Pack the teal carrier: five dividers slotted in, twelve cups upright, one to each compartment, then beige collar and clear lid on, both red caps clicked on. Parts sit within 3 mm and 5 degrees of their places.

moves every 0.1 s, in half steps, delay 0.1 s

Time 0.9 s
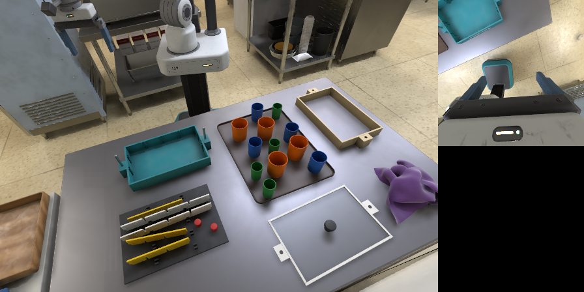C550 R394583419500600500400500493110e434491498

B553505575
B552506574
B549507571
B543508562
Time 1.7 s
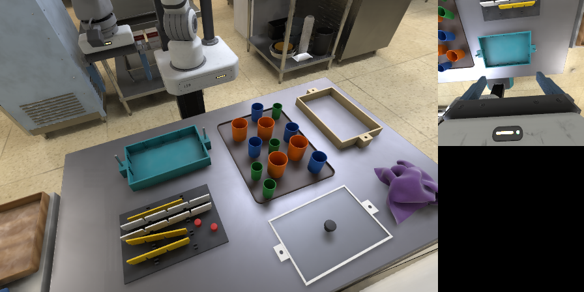C550 R434583373500600500407500464110e450491460

hold
hold
hold
hold
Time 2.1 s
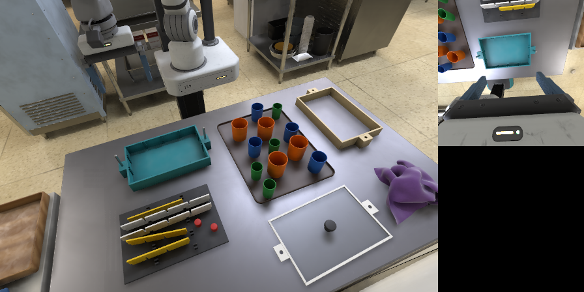C550 R433583373500600500406500465110e450491458

hold
hold
hold
hold
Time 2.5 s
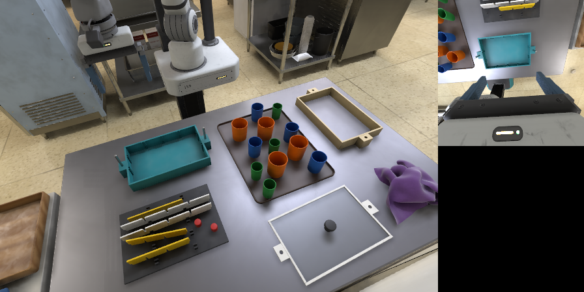C550 R433583373500600500406500465110e450491458

R511500485500514500460 B500500500
R521500468500530500460
R538500443500550500460
R548500428500564500460
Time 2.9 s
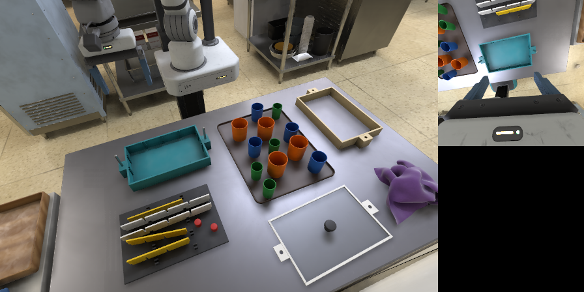C550 R436583369500600500403500478095e450491456

R555500418500574500460
R558500415499578499460
R559500413499580499460
R559502413499582499460
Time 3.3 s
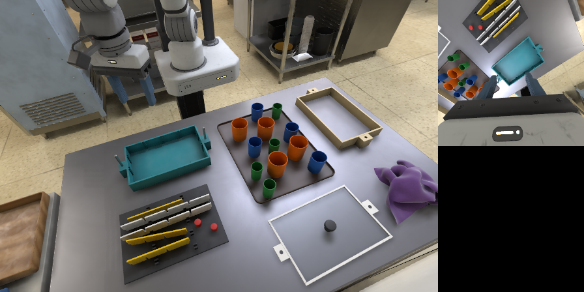C550 R447583353500600500404500529059e452495443

R557514412500580500466
R556532416500576500500
R550564426499568499500
R542592438497558500500
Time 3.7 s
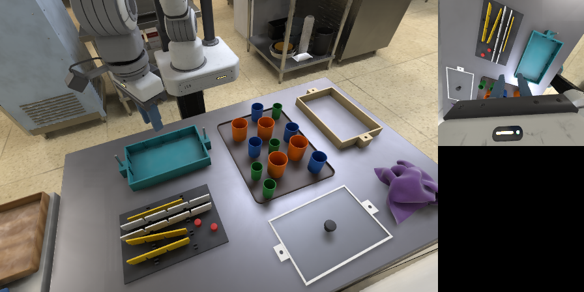C550 R459587335500600501433499574023e456503427

R530618452497546500500
R525634463499534499500
R517644475499524499500
R510646482499516499500
